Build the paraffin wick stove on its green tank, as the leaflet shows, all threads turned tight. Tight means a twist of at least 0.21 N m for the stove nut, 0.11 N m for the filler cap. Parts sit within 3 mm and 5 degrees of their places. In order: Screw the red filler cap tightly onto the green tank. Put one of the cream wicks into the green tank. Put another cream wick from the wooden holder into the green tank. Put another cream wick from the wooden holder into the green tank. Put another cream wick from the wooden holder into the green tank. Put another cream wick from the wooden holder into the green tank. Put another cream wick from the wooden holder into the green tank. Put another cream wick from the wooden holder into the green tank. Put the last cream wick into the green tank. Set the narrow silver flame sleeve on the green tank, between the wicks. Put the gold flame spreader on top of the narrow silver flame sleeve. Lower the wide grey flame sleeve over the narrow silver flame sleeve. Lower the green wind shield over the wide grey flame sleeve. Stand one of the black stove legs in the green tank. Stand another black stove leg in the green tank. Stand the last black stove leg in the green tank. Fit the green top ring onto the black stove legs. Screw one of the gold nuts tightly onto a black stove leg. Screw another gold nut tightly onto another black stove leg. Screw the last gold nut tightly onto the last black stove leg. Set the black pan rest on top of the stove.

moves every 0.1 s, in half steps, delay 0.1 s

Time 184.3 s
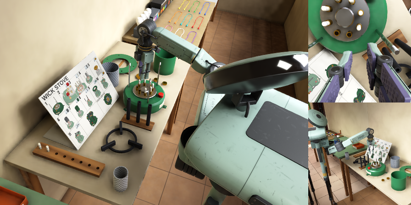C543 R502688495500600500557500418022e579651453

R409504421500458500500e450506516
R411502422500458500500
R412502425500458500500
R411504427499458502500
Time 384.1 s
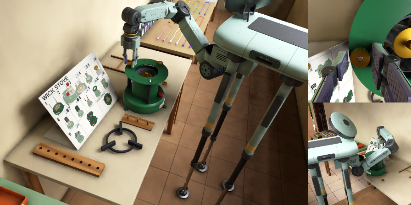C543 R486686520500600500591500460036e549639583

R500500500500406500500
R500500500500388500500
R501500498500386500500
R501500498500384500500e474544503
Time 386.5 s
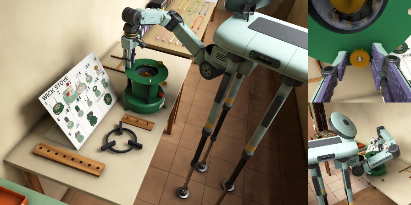C543 R486686520500600500457500410036e541654586

R500500500500450500464e500500500
R500500500500476500500
hold
hold
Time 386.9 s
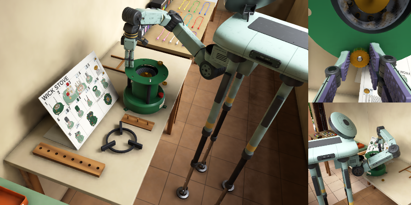C543 R486685520500600500487500401029e541654586

hold
hold
R500500500500516500500
R500500500500556500500
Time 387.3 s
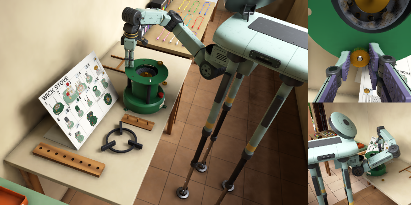C543 R486685520500600500486500401027e541654586

R500500500500594500500
R500500500500608500500
R501500498500612500500e526452492
R501500498500612500500e513474495
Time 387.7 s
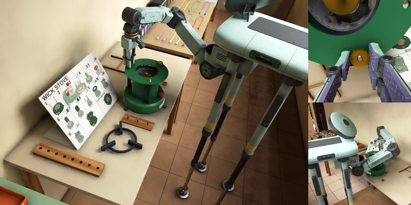C543 R486686520500600500431500428027e544649585

R501500498502614501500e506488496
R500500500500612500500e496504498
R500500500500612500500e501496498
R500500500500614500500e500500500
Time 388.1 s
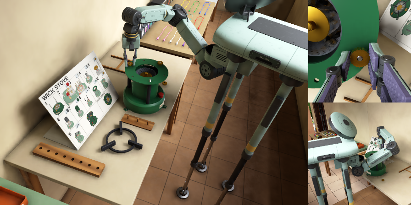C543 R486686520500600500400500498027e546645585

R500500500500614500500e498502499
R500500500500610500500e498502499
R500500500500612500500e496506500
R500500500500612500500e501496498
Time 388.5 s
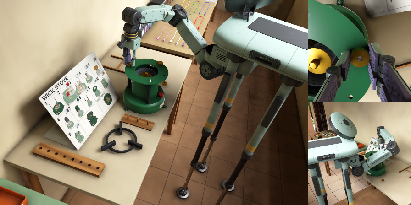C543 R487686520500600500428500570027e546645585

R500500500502612501500e498500499
R500500500502612501500e498498499
R500502500500610500500e496504500
R500502500500610500500e501496498
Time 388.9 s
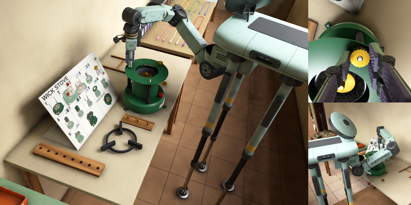C543 R486686520500600500499500600027e546646585

R500502500500612500500e501498498
R499502502500612500500e498502499
R499500502501604498500e496506500
R502500501501582498500
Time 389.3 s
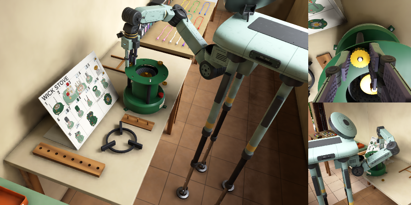C543 R486686520500600500569500572028e546645585

R503500499500556500500
R502500496500538500500e501496498
R502500496500524500500e493510501
R502500496500516500500e490516502
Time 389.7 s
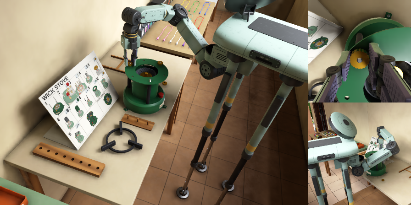C543 R486686520500600500590500543027e546644585

R502500496500512500500
hold
hold
R500500500500500500500
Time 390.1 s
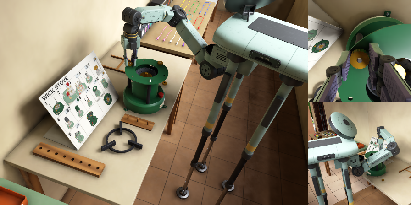C543 R486686520500600501593500538027e545646585

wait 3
R501500498500500500510
R501500498500500500509
hold
hold
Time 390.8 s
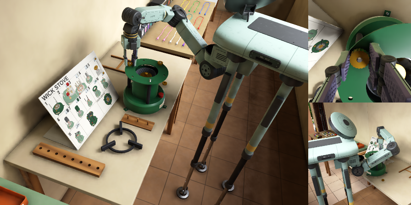C543 R486686520500600501593500538032e545646585

hold
hold
R500484500498502499500
R501470498
R501460498
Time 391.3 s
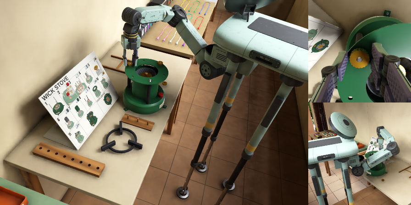C543 R486685520500600501593500538036e545646585

R501464498
R498478499
hold
R500500500
